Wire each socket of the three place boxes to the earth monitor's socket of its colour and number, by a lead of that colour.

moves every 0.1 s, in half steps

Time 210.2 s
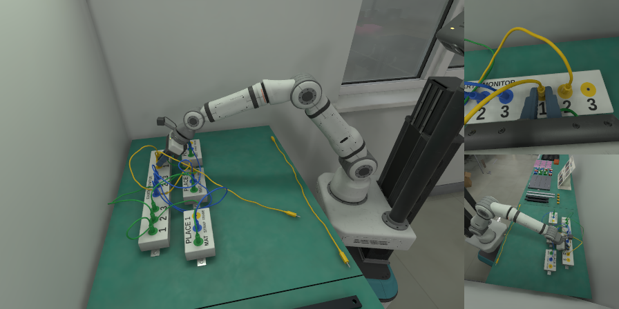C536 R427639434434575489483499598012e556574442

hold
hold
hold
R506494501
R516484504
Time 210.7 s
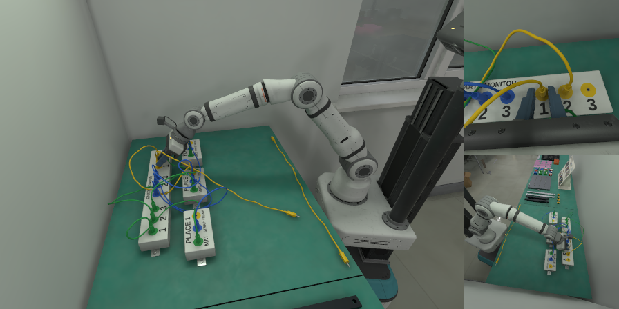C536 R428638434434574489483499598021e556574442

R530460505499500496500
R546432507498502491500
R556414506498504485500
R559410502498508477500
R561414497497510470500
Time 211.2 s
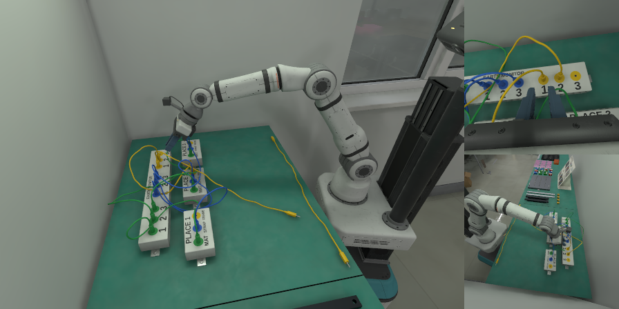C536 R440620436442581490486503599021e566566442

R567420488496510468500
R579438474496508468500
R588462462495508470500
R592482453495510470500
R594496447496510468500
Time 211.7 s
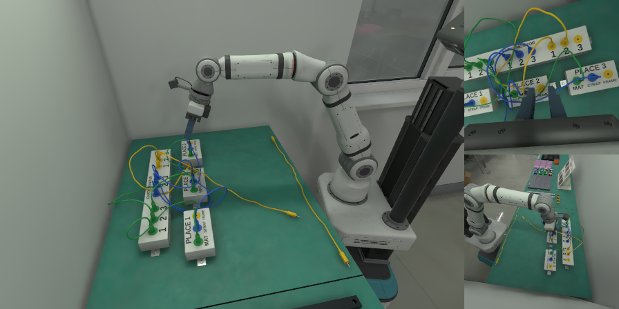C536 R462606428466593490497509600021e573562440

R594506445496510468500
R596512446496510468500
R596512446496508468500
R594514445496508468500
R592516445494510467500
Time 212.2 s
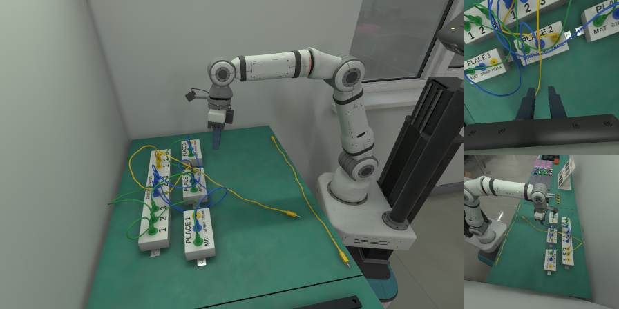C536 R487609414493599488509512599021e582558436

R592516445494510467500
R594518447496510468500
R594520445496508468500
R592522445494508467500
R590526446496510468500
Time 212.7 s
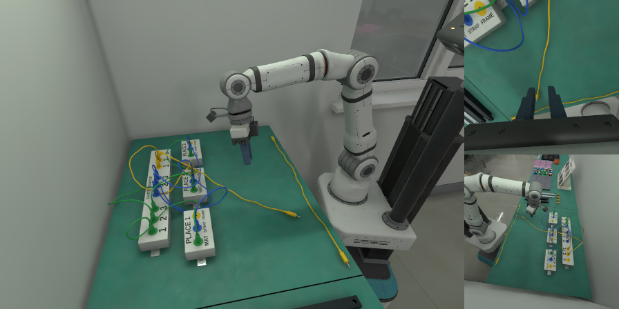C536 R512614399520597483521513597021e589555434

R589530448496510468500
R589536450496510468500
R582546453495510470500
R578556453493510469500
R566570461494510467500
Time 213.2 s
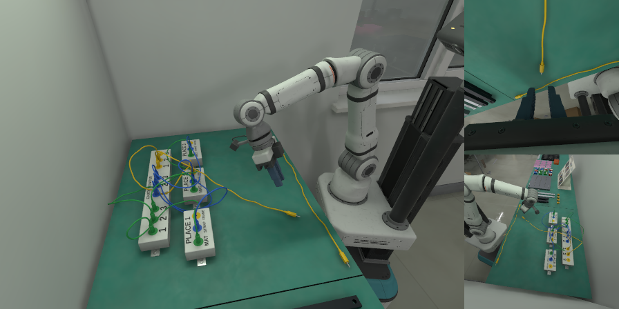C536 R535625386544586476533509594021e593554432

R550584471496510468500
R533584482495510470500
R516572492495510470500
R505554497496508474500
R502536500497506481500
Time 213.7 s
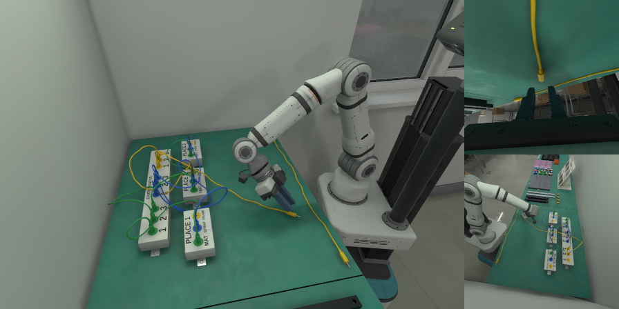C536 R543645381564570468543502590021e581559428

R502518500499504489500
hold
hold
hold
R500508500
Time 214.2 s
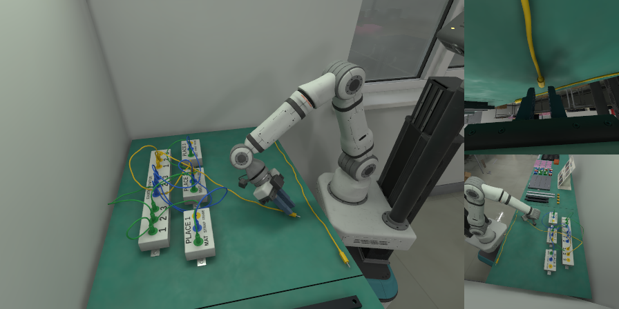C536 R543647381567566467544500590021e578561427

R502516500500500502500
R502516500
R500512500
R500510500
R500506500
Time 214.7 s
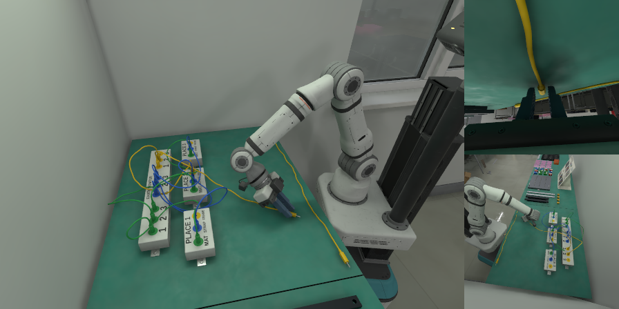C536 R543651381566567466544501590021e577561427

hold
R500500500500502500479
hold
hold
R500500500
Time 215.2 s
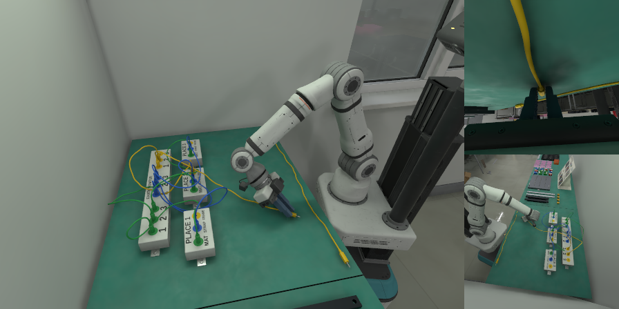C536 R543651381566567466545501589012e577561427

hold
hold
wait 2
R500488500
R498470500500498502500
R490442500500498506500
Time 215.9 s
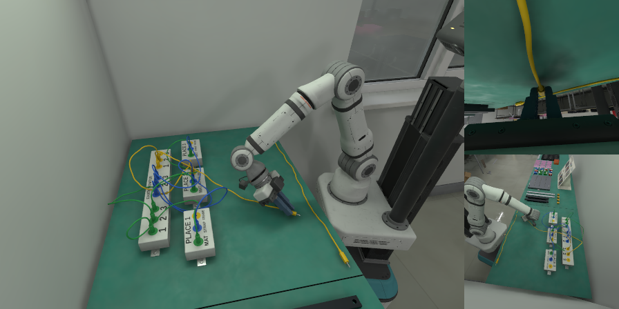C536 R543648381566567466545501589011e579561428

R480418497501496513500
R470408497502492523500
R462408495505490530500
R454414495506490534500
R446420495506490534500
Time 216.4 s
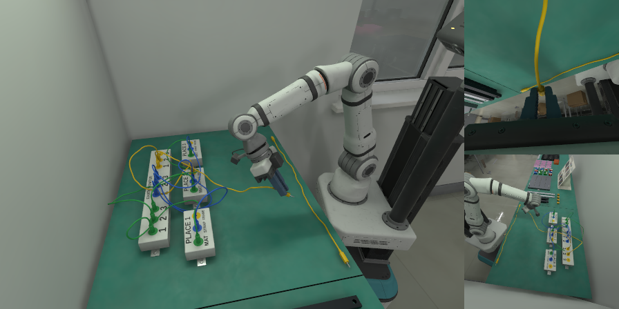C536 R534625380551582473537507592011e588556430

R438428493504488534500
R430438493504488534500
R423448493505488536500
R419456492505490536500
R418466492505490536500
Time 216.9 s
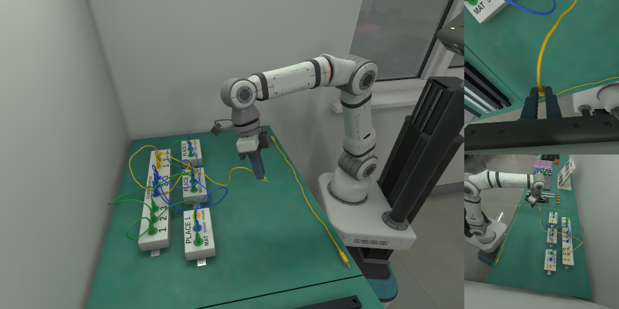C536 R515608379524595481524513596011e585558427

R415476493506488534500
R415482493506488534500
R416490491505490536500
R416498491505490536500
R417504494505488536500
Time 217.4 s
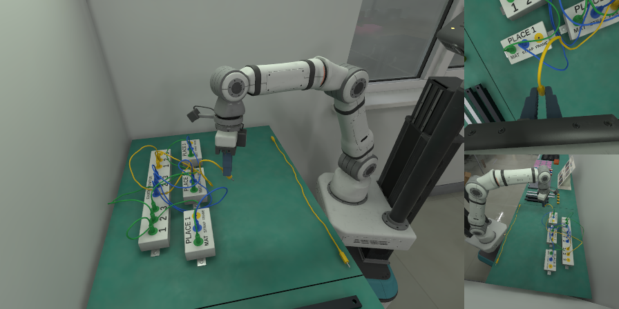C536 R492604377493599488509513599011e578562422

R417516494503488536500
R423526493503490536500
R431542495505490536500
R444558494505488536500
R462572495505488536500
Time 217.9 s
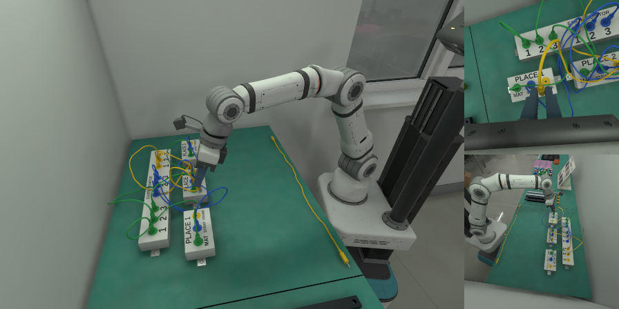C536 R472613375462592490495509599011e577563421

R480580497505490536500
R494572499505490536500
R504560501504490534500
R508542500504490526500
R509526498502494517500
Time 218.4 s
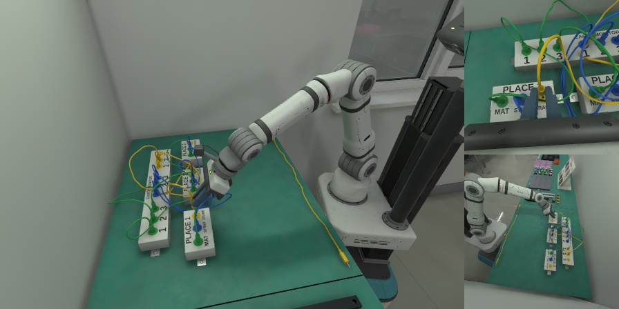C536 R469630375436576489483500599011e584559423

R506510500500498508500
hold
hold
R500502500
R500502500
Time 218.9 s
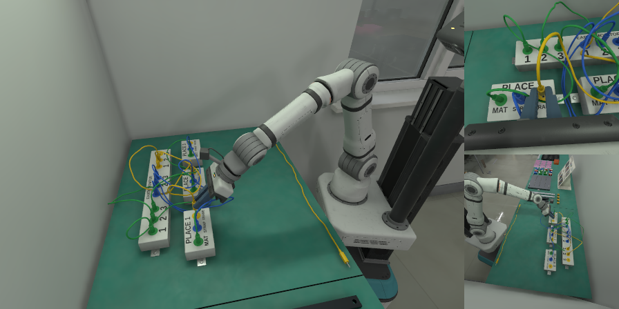C536 R470632374434574488483500598011e585559423

R500512500
R501522502
R500526502
R500524500
R500526500
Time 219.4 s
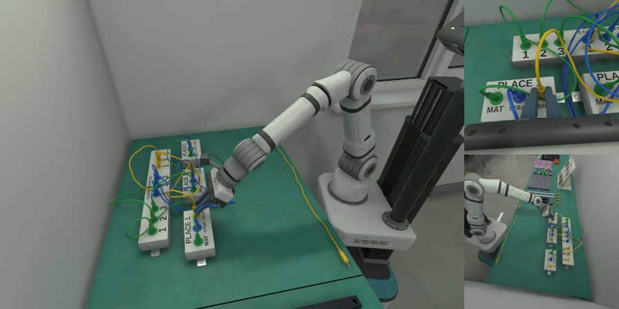C536 R469637375434574489483500598011e584559422

R502526500
R500532500
R500532500
R500532500
R500526500
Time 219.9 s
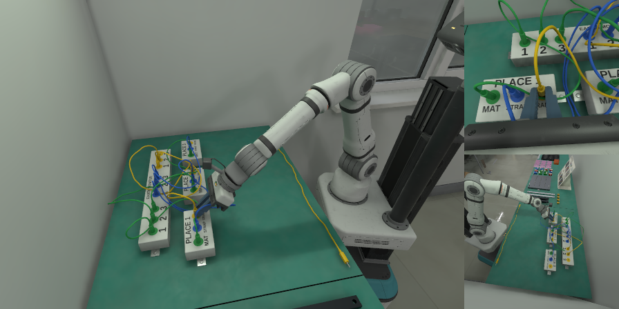C536 R469639375432572488483500598011e583560422

R500516500
R500508500
R500502500
R500498500
hold
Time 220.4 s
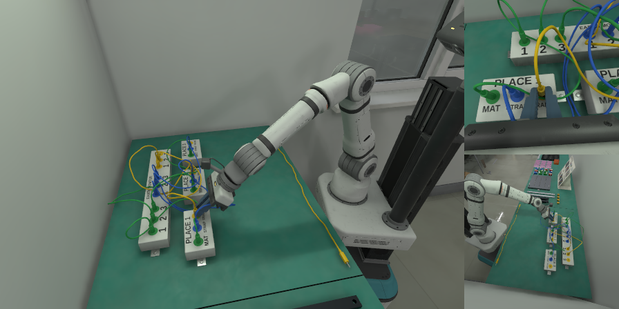C536 R469639375433574489483500598011e583560422

hold
R500498500500500500510
R500498500500500500509
hold
hold
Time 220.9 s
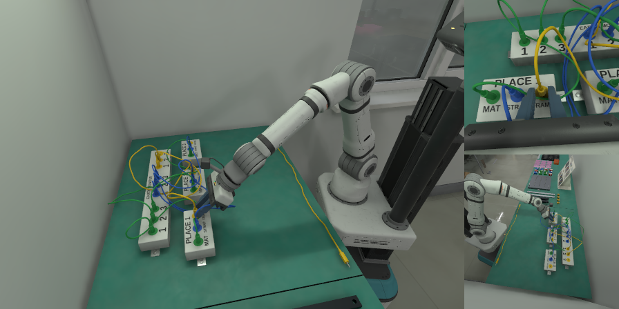C536 R469639375434574489483500598020e583560422

R506494501
R514482503
R530458505502498499500
R545432509507494496500
R554414516513488491500
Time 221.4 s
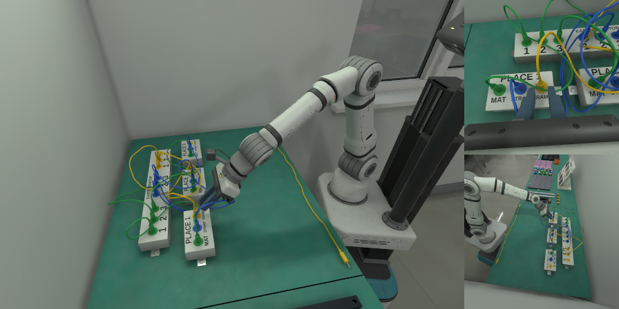C536 R476631376435575489481498598020e590557425

R555408520520482486500
R553412528525480484500
R552416540525480482500
R553434561525478482500
R554458580527478482500
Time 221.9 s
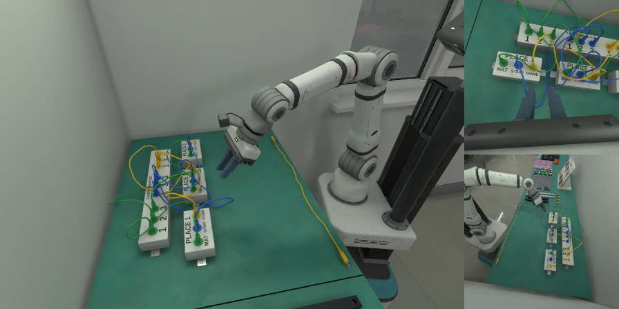C536 R491608386449586495461482590020e602552433

R551480591527480482500
R550498595525480482500
R549508599525480482500
R547512600527478482500
R546516598527478482500
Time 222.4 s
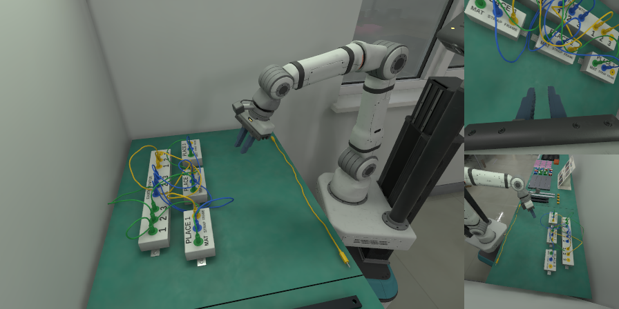C536 R505607411463593507440470574020e612550440

R547516599527480482500
R547516600527480482500
R547518599527480482500
R546520598527480482500
R546520598527480482500
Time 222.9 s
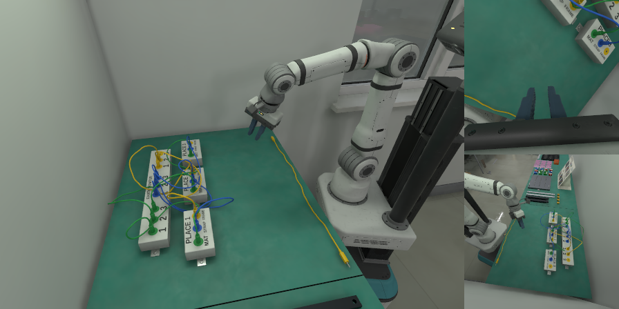C536 R518612437475594524422466553020e622550443

R546520598525478482500
R546522596525478482500
R546524596527480484500
R544526596527480482500
R545528594527478482500
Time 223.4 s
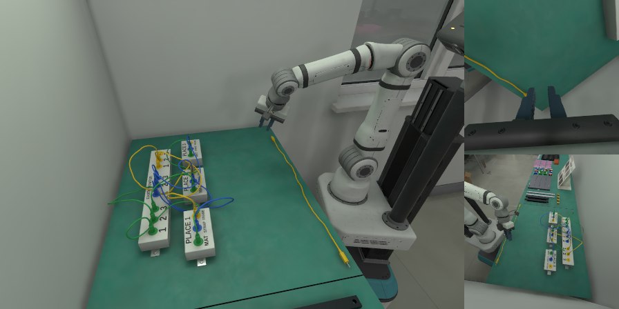C536 R530618463484590541409471528020e630550444

R545532594527478482500
R545538592527478484500
R542546589527478484500
R536558579527480482500
R531572566527480482500
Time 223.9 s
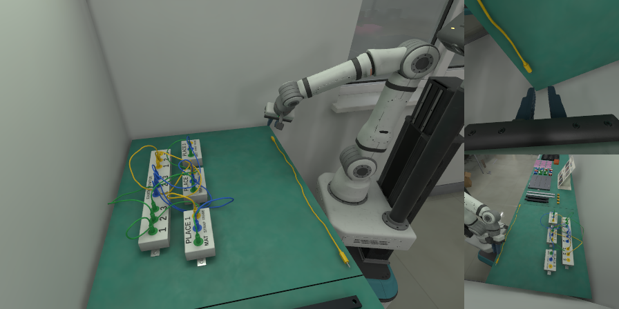C536 R542630487488580559402483503020e634551442

R521576547527478482500
R512570526525478484500
R502558509522480485500
R500538500517486490500
R500518500510492494500
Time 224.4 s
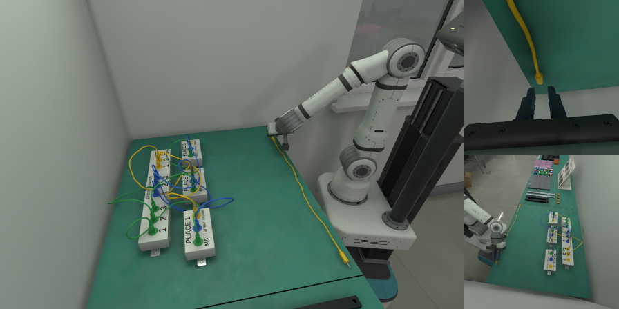C536 R545646494487567573401499484020e625550443

R500506500503496497500
hold
hold
R502510500500502500500
R504518499
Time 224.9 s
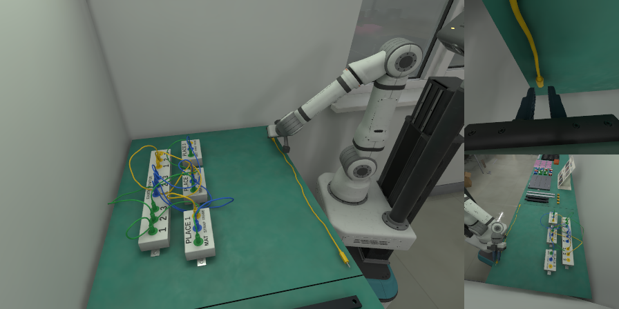C536 R545648494487567574402500483020e623550443

R504518499
R502514500
R500510500
R500506500
hold
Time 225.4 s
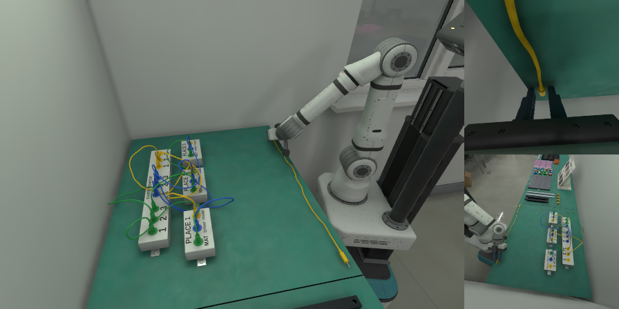C536 R545651493487566574402500483020e620550443

hold
R500500500500500500480
hold
hold
hold
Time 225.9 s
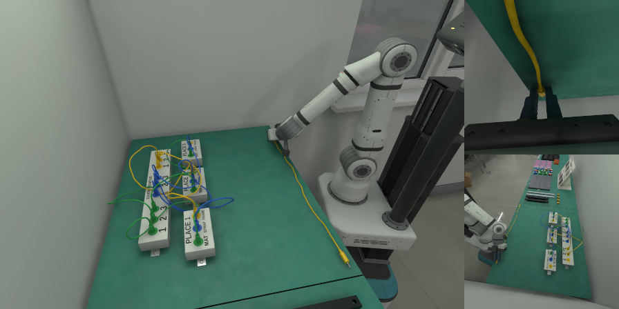C536 R545651494487566574402500483012e620550443

hold
hold
R498486500
R494466499500502500500
R481438495495504503500
R468418490490508506500
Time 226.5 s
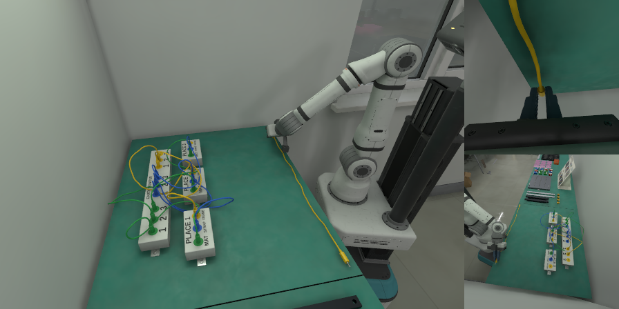C536 R543644493488567573401499484012e625550443

R452412484484514513500
R441416479480520516500
R431424479477522517500
R423432477475520518500
R418440473475520518500
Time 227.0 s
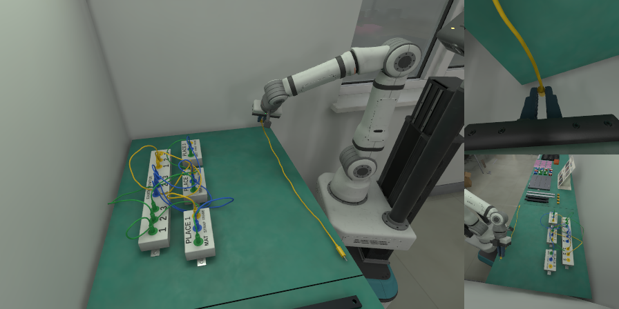C536 R527622487489579560401484503012e622550443

R416446473475522516500
R412454472477522517500
R410460471477520519500
R409468469475520518500
R406472470475520518500
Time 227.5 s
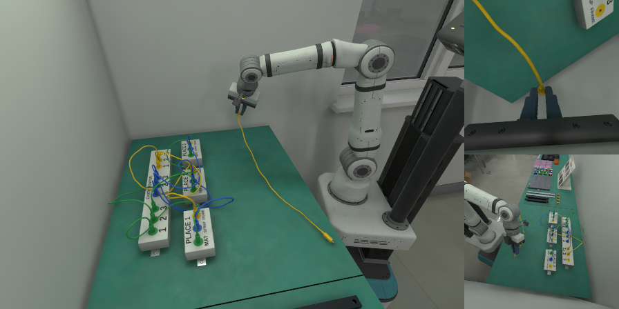C536 R503610479486589543408472528012e603551445

R406478470475522518500
R408480471475522518500
R408484471475520518500
R406488470477520519500
R406492470477522519500
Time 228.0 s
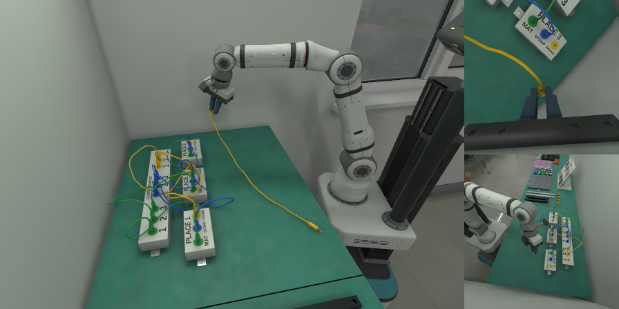C536 R478605471477594525421467552012e583558447

R406494470475522518500
R408498471475520518500
R410502471475520518500
R410506471475520518500
R410510471475520518500
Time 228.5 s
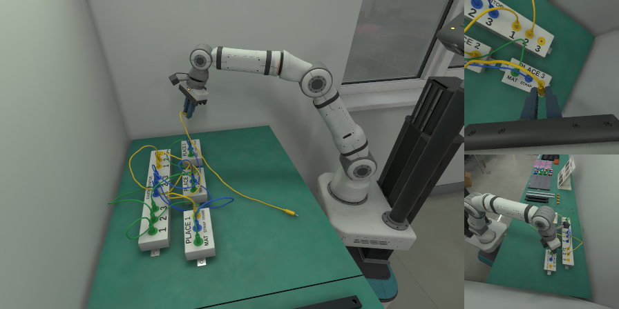C536 R453604463465593508439471574012e563569449

R412516472475522518500
R414522472475522518500
R418534475475520518500
R425548477475520518500
R442564483477522519500
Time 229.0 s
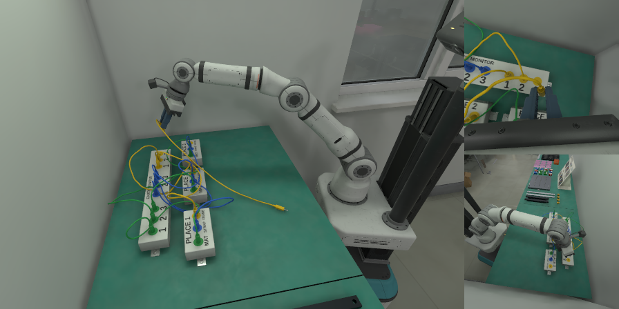C536 R429613456451587495460482590012e549581450

R460576488477522519500
R479570495475520518500
R493560502475520518500
R502542507482516514500
R505524503489510510500
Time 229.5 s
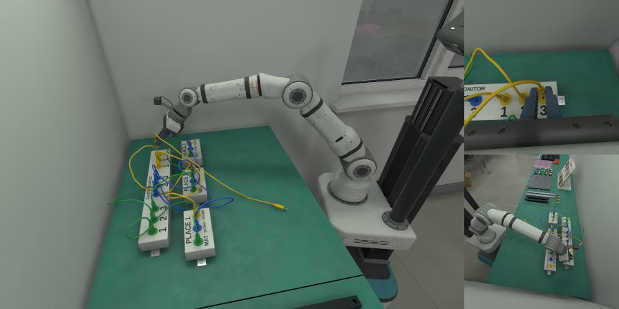C536 R423630455436576488479497598012e552578451

R504512501495506505500
R502502500498502501500
hold
hold
hold
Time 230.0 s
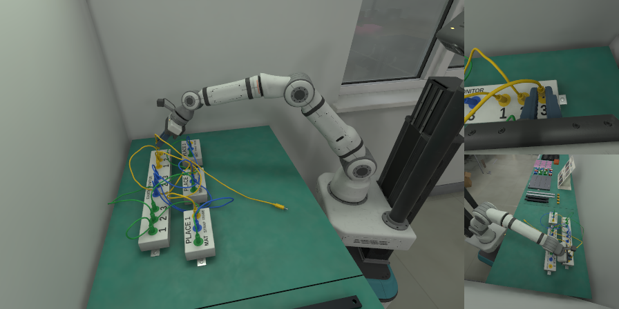C536 R424631455434574488482500598012e553577451

R501510502
R501520502
R501524502
R502524500
R500526500
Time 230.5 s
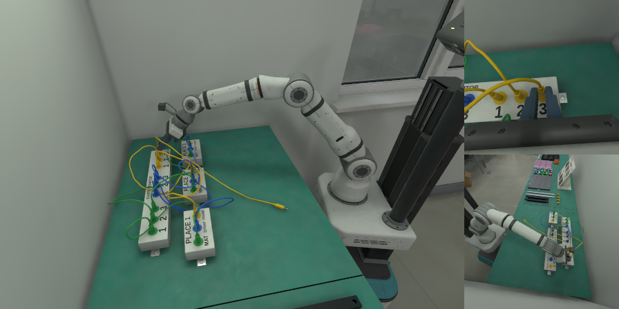C536 R424636455434574488481500598012e553577451

R500530500
R502530500
R502532500
R500528500
R500524500
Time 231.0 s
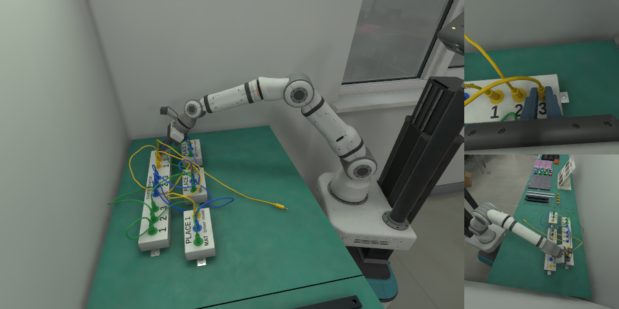C536 R424639455432572488482499598012e553577451

R500516500
R500506500
R500500500
R502496500
R502494500
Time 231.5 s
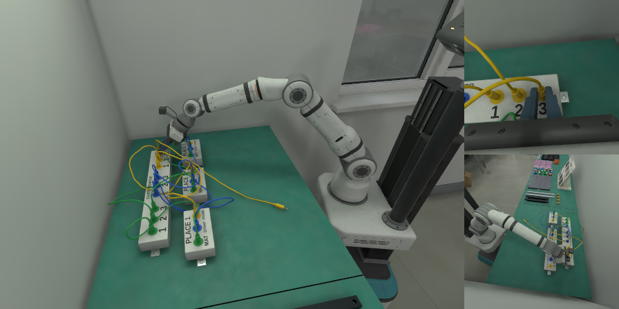C536 R424639455434574488481500598012e552578451

hold
hold
R502494500500500500510
R502494500500500500508
hold
hold
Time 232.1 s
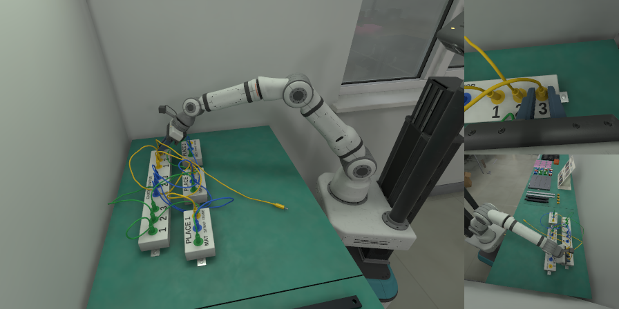C536 R424638455434574488482500598020e552577451

hold
hold
R506494501
R514482501
R530458505500502498500
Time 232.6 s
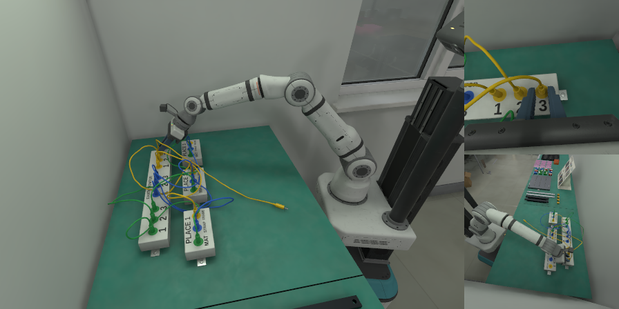C536 R426636455434574488482500598020e554576451

R548432508500502492500
R558414506498504485500
R559406502496508476500
R561410495495510470500
R568420484496510468500
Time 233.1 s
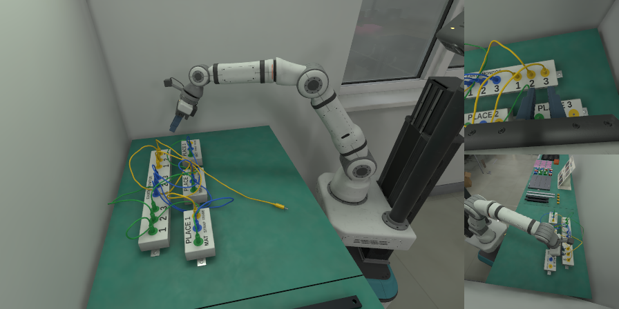C536 R442613456449585489488505599020e563569450

R578436468496510468500
R586462452495508470500
R589484440495508470500
R590498436496510468500
R589506434496510468500
